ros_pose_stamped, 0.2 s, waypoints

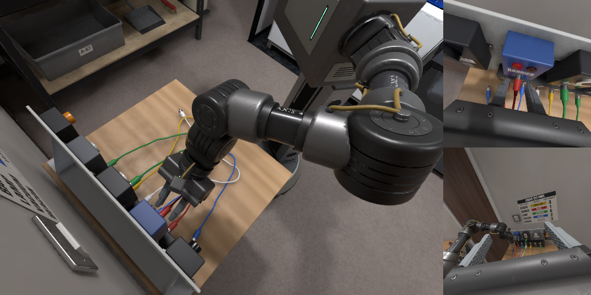R 410 -43 544, 57 82 -7, 81 -58 -8, 110. L 600 447 140, 50 34 -79, 57 -82 0, 34. Base. Camera 592 605 699, -23 -45 -86, -96 23 14
right_pose: {position: {x: 0.4099, y: -0.0431, z: 0.5444}, orientation: {x: -0.662, y: -0.310, z: -0.592, w: 0.339}}
right_gripper: {position: 0.1100}
left_pose: {position: {x: 0.6000, y: 0.4472, z: 0.1405}, orientation: {x: -0.904, y: -0.282, z: -0.307, w: 0.095}}
left_gripper: {position: 0.0336}
base: {forward: 0.0000, left: 0.0000, turn_left: 0.000}

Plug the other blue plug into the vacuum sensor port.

right_pose: {position: {x: 0.4099, y: -0.0428, z: 0.5445}, orientation: {x: -0.662, y: -0.310, z: -0.592, w: 0.339}}
left_pose: {position: {x: 0.5641, y: 0.4527, z: 0.1626}, orientation: {x: -0.903, y: -0.282, z: -0.308, w: 0.097}}
base: {forward: 0.0005, left: 0.0000, turn_left: 0.000}
